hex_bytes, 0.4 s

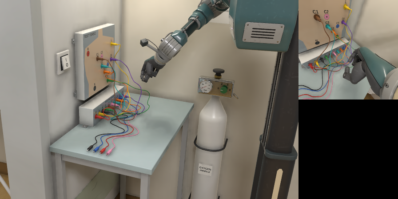R -11 460 1428, -38 92 -7, -19 0 98, 8, tips 18 31 106, 18 63 108, 7 43 74, -10 40 66, -21 39 59. Base. Camera 656, 2 36 93, 100 -4 0

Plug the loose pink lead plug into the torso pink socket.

8FD3E99999897BC4B095A7CE6FC8A47DB9198B8800800800800800800800800800800800800
